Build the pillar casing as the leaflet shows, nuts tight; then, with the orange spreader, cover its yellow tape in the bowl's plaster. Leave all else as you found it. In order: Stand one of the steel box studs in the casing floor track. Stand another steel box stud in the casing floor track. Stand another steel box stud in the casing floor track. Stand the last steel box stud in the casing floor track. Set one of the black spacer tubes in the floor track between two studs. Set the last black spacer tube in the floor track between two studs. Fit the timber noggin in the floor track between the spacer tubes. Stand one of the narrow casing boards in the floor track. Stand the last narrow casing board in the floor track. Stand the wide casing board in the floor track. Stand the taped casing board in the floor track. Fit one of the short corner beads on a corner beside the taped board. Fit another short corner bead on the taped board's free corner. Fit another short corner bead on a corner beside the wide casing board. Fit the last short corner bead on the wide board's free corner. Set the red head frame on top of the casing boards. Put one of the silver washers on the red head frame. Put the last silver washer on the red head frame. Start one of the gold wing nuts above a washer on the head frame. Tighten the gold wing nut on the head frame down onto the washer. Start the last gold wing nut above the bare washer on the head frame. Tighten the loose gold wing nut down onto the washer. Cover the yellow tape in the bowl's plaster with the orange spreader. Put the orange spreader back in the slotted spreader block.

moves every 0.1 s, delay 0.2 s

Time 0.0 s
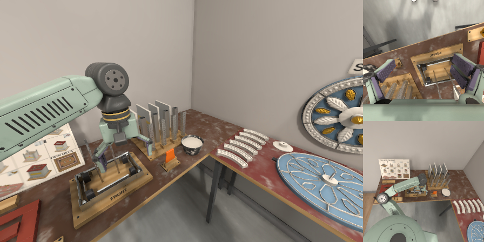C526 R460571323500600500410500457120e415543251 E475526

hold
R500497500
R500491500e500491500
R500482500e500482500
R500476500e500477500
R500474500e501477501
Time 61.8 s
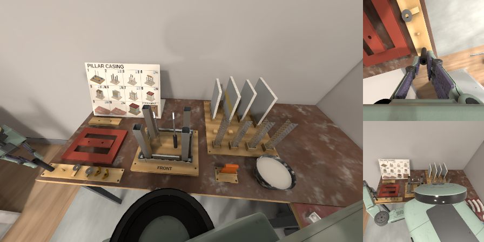C547 R362610303500600500461500408016e410560227 E483547

hold
R500491500
R500481500
R500468500
R502461501
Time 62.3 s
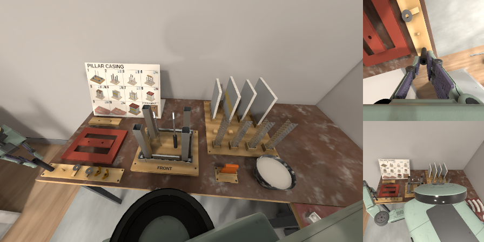C547 R362608303500600500461500408016e410559227 E483547

R511463503499502500500
R522473506499505500500
R534479510500509500500
R543480512500511499500
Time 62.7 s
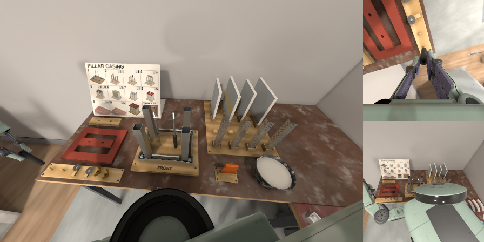C547 R364594303500600500460500408016e411552229 E483547

R548480513500511499500
R549481513500511499500
R549481513500512499500e505486501
R549480514500512499500
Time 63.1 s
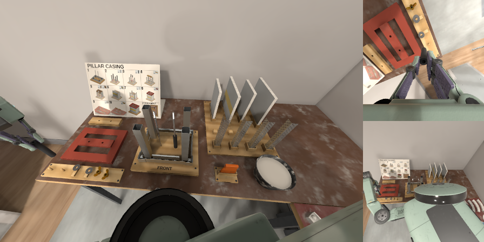C547 R381585308499600500447500415016e413547227 E483547

R550480514500512499500
R551480514500512499500e500494512
R550480514500512499500e499495516
R550481515499512499500e498496521
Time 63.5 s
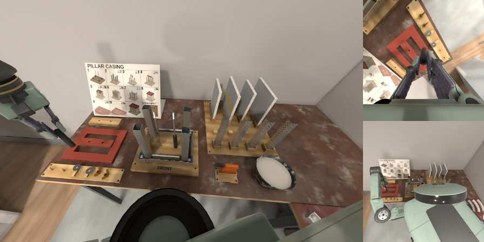C547 R402577314499600500433499425016e415542228 E483547

R550480515499512499500e499495523
R549481514500511499500e498497526
R550480514500512499500
R549481514500512499500
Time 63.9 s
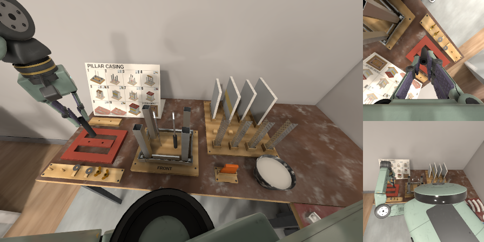C547 R423568320499600499421499438016e415539236 E483547

R550480514500512499500
R549480513500511499500
R547481513500511499500e509489533
R546482513500511500500
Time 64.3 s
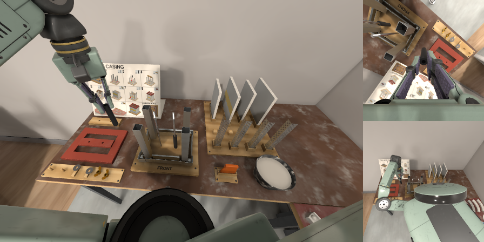C547 R445560326499600500412499453016e416535248 E483547

R542484512500511500500
R537486511500509499500
R530490509500507499500
R524494507500506499500
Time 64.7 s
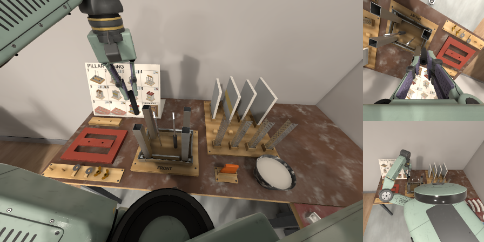C547 R465551331499600499405499468016e422529262 E483547

R516498504501504500500e506494507
R510499503501502500500
hold
hold
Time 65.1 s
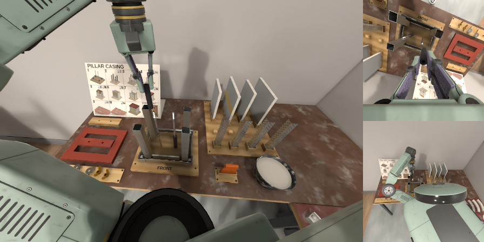C547 R475549334499600499403499477016e426526269 E483547

hold
hold
hold
hold
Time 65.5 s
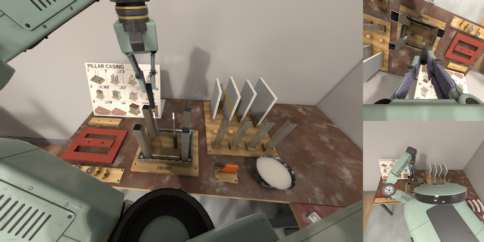C547 R476549334500600500403500477015e426525270 E483547

hold
R502501495
R503502491
R502501491
R502501493
hold
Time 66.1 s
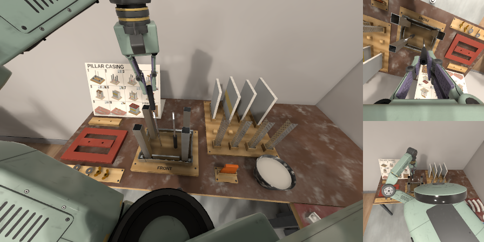C547 R477549332500600500403500477015e426526268 E483547

hold
R500502500
R500505500
R500506500
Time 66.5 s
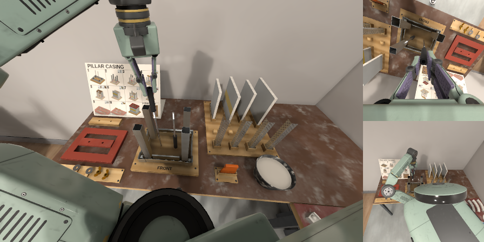C547 R478549331500600500403500477015e425526267 E483547

R500505500
R500503500
hold
hold
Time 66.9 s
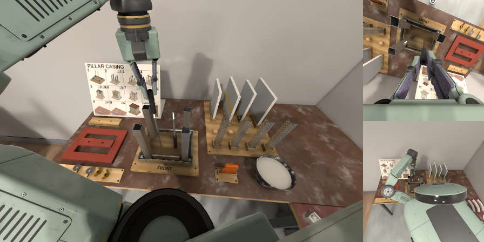C547 R478551330500600500403500477015e424527267 E483547

R500509500
R500520500
R499536500e490513496
R499547500e488517495
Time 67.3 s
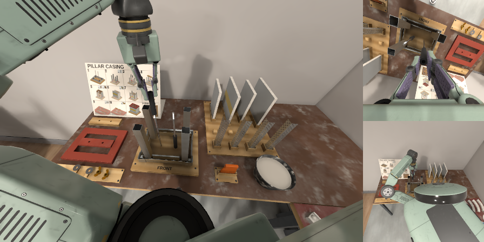C547 R478553331500600500403500477015e424528267 E483547

R500553499e487521497
R500552500e488522498
R501547500e490520500
R501541500e491517500
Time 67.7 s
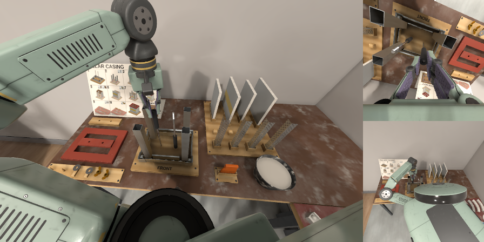C547 R477572330499600500403499477016e419535266 E483547

R501532500e493513500
R501526500e495511500
R501518500e497507500
R501510500
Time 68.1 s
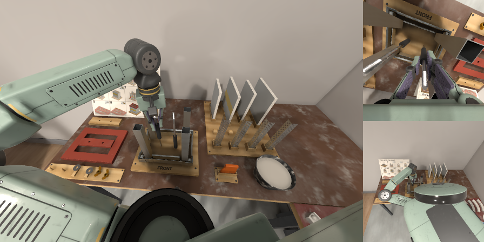C547 R477591330500600500403500477015e416542266 E483547

R501504500
hold
hold
hold
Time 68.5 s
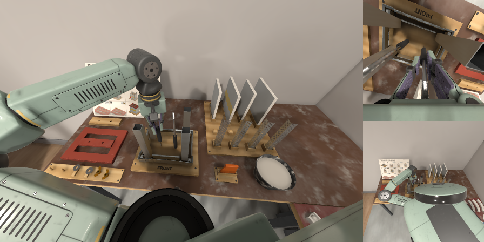C547 R477595330500600500403500477015e415544266 E483547

R500500500
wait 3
R500499500500500500515
hold
hold
R500500500
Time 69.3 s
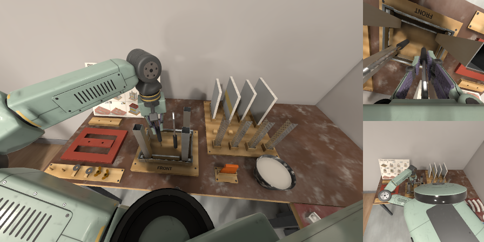C547 R477595330500600500403500478016e414544266 E483547

hold
hold
R500497500
R500489500
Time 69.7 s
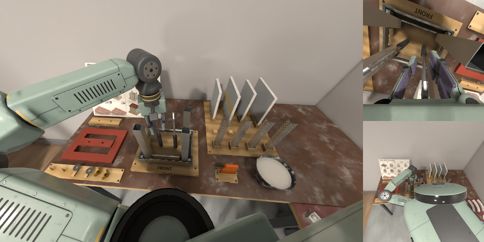C547 R477595330500600500403500478031e414544266 E483547

R500476500
R501459500
R500448501
R500444500e512476500
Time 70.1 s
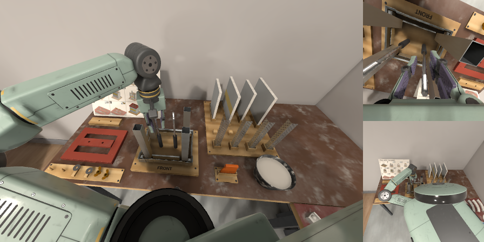C547 R477590330500600500403500477031e415542266 E483547

R498450501499500500532e512478499
R494464503499498500500
R486480507500494500500
R474496513500489500500
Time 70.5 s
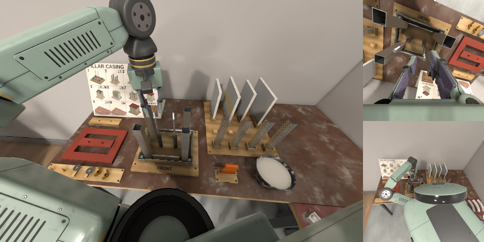C547 R477568331500600500403500478031e420533266 E483547

R461507519500484500500
R453515523500480500500
R448519525500478500500e495506495
R448522525500478501500
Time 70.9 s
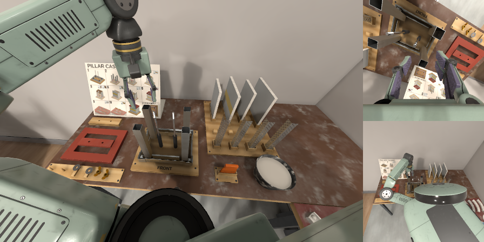C547 R467564336500600500407500463062e420533265 E483547

R449524525501478501500
R449527525501479501500
R450528524501479501500
R451529524501479501500
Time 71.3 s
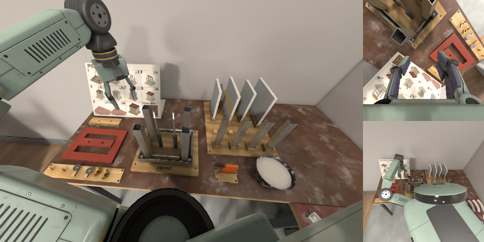C547 R444573347501600499424500435063e418537264 E483547

R450529525500479501500
R449530525500479501500
R450529525501479501500
R454527523501481501500
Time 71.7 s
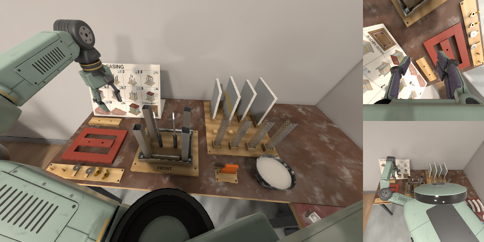C547 R423585357501600499447500415063e416543269 E483547

R458525521501482501500
R464522519501485501500
R469518516501487502500
R476514513501490502500
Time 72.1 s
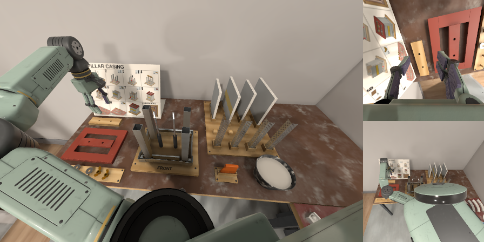C547 R403597367501600499474499403063e417550279 E483547

R483510509501493501500
R488508507501495501500
R493505504500497501500
R497502502
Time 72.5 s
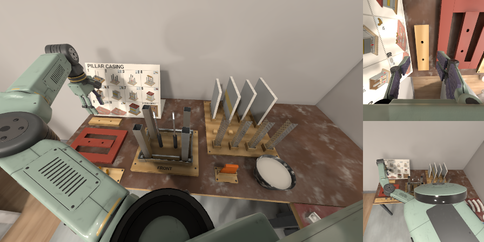C547 R392603372501600500489500401063e419554287 E483547

hold
hold
hold
hold
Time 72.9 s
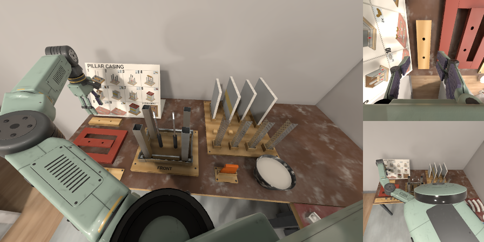C547 R390604373500600500492500400063e419555289 E483547

R500506500500499500495
R500515500
R500528500
R500536500
R500537499
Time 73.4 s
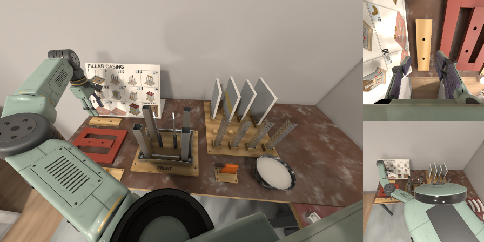C547 R390607373500600499493499400057e419557288 E483547

R500533500
R500526500
R500521500
R500514500
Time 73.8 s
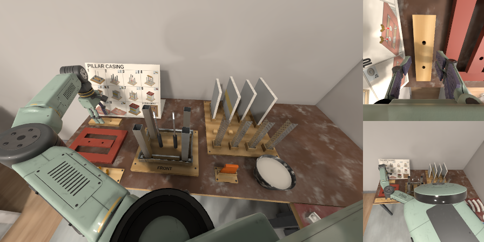C547 R390623373500600499493499400058e416563287 E483547

R500508500
R500503500
hold
hold
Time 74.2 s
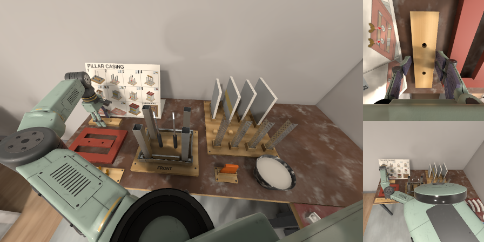C547 R390629373500600499493499400058e416567287 E483547

R500500500501500500477
hold
hold
hold
hold
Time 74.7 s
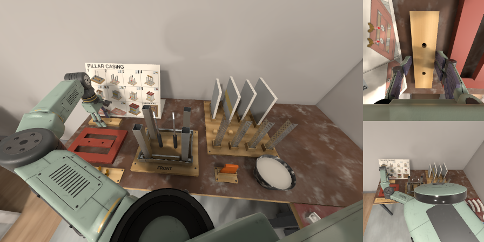C547 R390629373500600500493500400054e415567286 E483547

hold
hold
R500500500
hold
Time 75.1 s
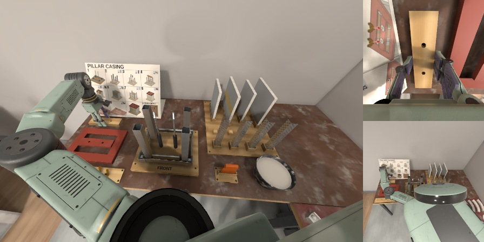C547 R390629373500600500493500400047e415567286 E483547

hold
R500491500
R500480500
R501465499
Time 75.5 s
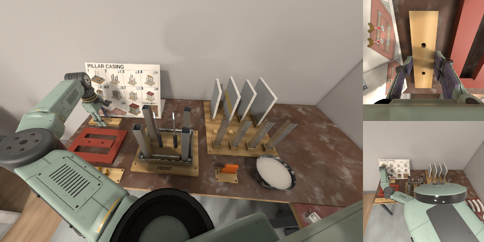C547 R390629373500600500493500400047e415567286 E483547

R504457498
R513458493
R524464487
R532466482
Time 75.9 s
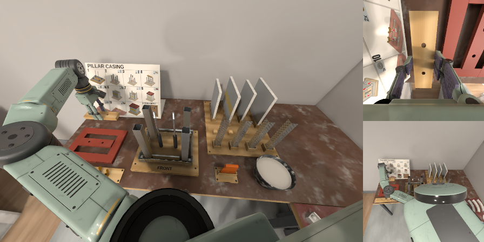C547 R392613372500600501493501400047e416560286 E483547

R537465479e498475476
R539465478e501473477
R539464478
R539464478
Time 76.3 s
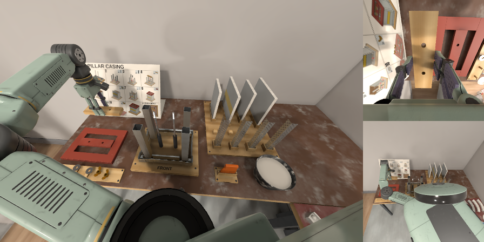C547 R406599365499600501493501400047e415550276 E483547

R539465479
R539466479499501499500e503486487
R539466478e501493490
R541468477e502491490
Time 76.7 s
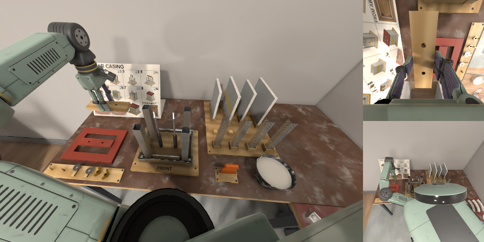C547 R420585356499600501493501400047e417539267 E483547

R542471477e506485489
R545476476e506486490
R547481474e501497495
R547488474e499500497
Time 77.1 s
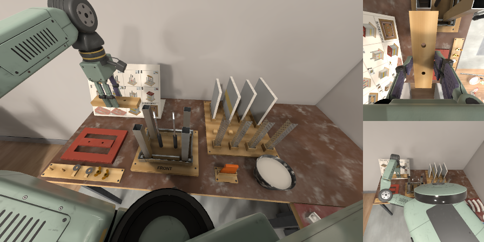C547 R440570345499600501492501400047e418534262 E483547

R548494473
R550497473
R549499473e500503506
R544500476e499505510
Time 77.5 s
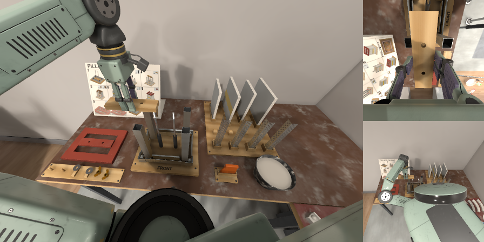C547 R458566335499600501492501400047e419532258 E483547

R538501479
R532500482
R525499486e502500508
R517500492e499506513
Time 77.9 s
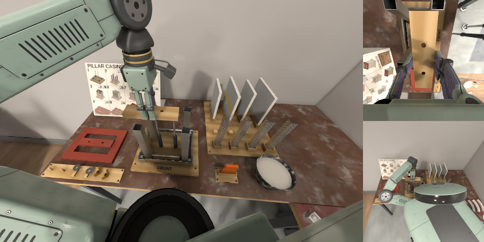C547 R478566324499600500492500400047e420531260 E483547

R510500496e498507512
R505500498e499504507
hold
hold
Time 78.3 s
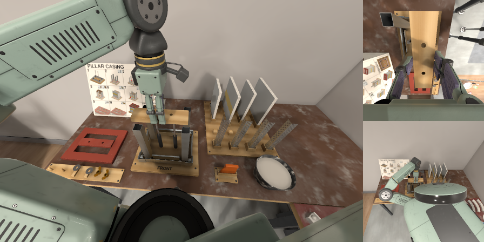C547 R485566320500600500492500400047e420532264 E483547

hold
hold
R500500506
R500500513
R501500518
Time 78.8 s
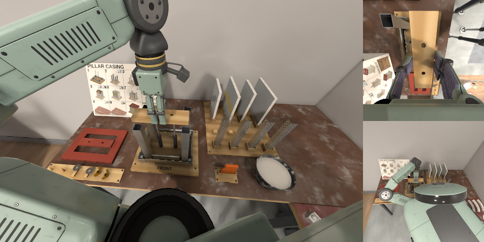C547 R485566321500600500492500400047e420533264 E483547

R501500519
R501500515
R501500509
hold
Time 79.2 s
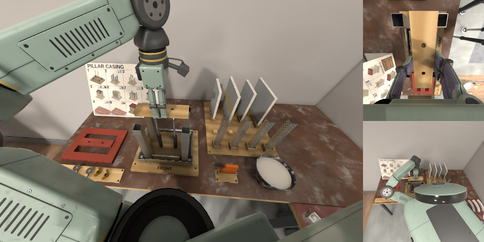C547 R485566327500600500492500400047e422532269 E483547

R500500501
R500503500
R500505500
R500506500
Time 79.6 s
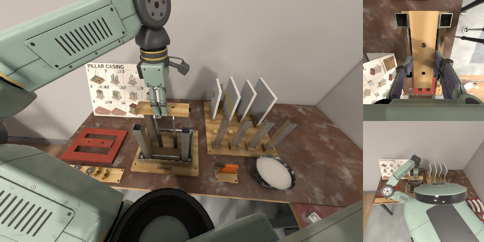C547 R485566330500600500492500400047e422532271 E483547

R500506500
R500504500
hold
hold
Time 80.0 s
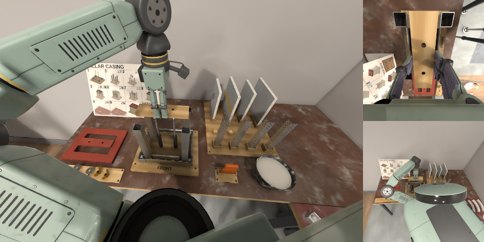C547 R485569330500600500492500400047e422533271 E483547

R500507500
R500516500
R500529500
R500538500
